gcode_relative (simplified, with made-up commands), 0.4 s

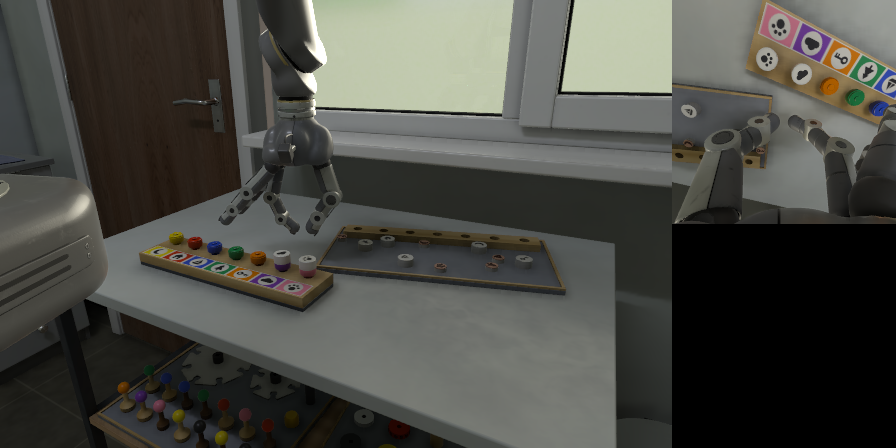R 562 -98 88, 0 0 -100, -11 99 0, 10, tips 0 -18 176, 30 125 157, 0 16 178, -30 124 158. Base. Camera -116 -360 351, 90 27 -35, 28 -96 -2

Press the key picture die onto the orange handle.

G91 G1 X87.8 Y-24.7 Z-23.0 A0.1 B-0.1 C-7.0 S10.3
